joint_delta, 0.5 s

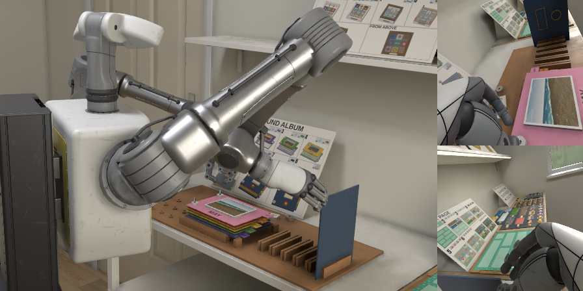R joints 124 31 -112 127 -113 94 30, 535 -85 234, 74 20 -64, 30 -95 4, 13, tips 16 36 134, 25 65 135, 6 65 135, -12 66 131. L joints 48 99 -61 120 113 -36 -11, 516 400 116, -13 -17 -98, -80 61 0, 7, tips 17 -35 122, 19 -68 124, 7 -48 69, -11 -46 61. Torso joints 672. Base. Camera -233 -1168 697, 41 87 -26, 91 -42 3

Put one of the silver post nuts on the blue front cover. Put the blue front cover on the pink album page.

R500500500500500500500501t500500500i500500500m500499500r500499500 L503503505499510493496503t499503500i499499500m500501510r500503509 B500500500
